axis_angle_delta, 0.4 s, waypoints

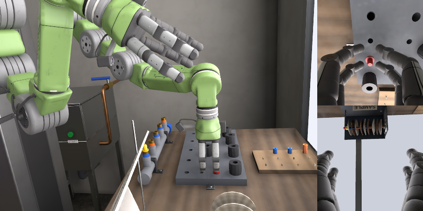R 568 -363 367, 82 0 -57, 0 100 0, 126, tips 18 -74 147, 18 74 147, -18 74 147, -18 -74 147. L 582 -91 26, 0 0 -100, -1 100 0, 19, tips 18 17 146, 18 -18 146, -18 -19 146, -18 19 146. Base. Camera 613 -794 409, -22 94 -26, 97 20 -10

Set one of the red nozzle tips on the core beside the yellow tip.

right position: -0.1 0.0 0.0; rotation: 0.07 0.99 -0.13 0.6; index: 0.0 0.0 0.0; middle: 0.0 0.0 0.0
left position: 0.0 0.0 -0.8; rotation: -0.62 -0.76 0.21 0.2; gripper: 0.6; thumb: 0.0 -0.7 0.0; index: 0.0 0.7 0.0; middle: 0.0 0.6 0.0; ring: 0.0 -0.6 0.0
base: 0.0 0.0 0.0
